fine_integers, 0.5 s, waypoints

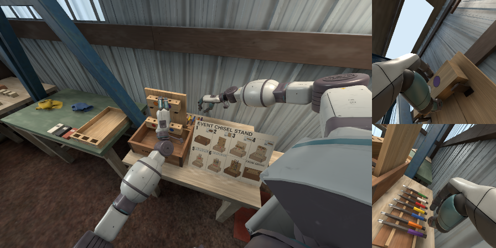R 706 -567 145, 29 15 -94, 81 49 33, 17, tips 21 39 153, 30 77 155, 6 77 154. L 695 -257 313, 91 -42 2, 1 -2 -100, 51, tips 22 -22 153, 30 -93 155, 6 -94 154. Base. Head -32 44. Camera 121 -44 735, 61 -38 -69, -53 -85 0
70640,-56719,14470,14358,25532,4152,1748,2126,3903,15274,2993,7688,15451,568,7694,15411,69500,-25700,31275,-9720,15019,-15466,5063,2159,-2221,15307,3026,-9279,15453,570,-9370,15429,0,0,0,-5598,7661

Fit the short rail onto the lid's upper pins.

70629,-56708,14491,14355,25530,4154,1783,2125,3878,15278,2997,7708,15457,569,7713,15420,69587,-25754,30562,-9717,15015,-15471,3553,2289,-4310,14913,2989,-8166,15253,588,-8782,15297,0,2,-2,-5596,7661
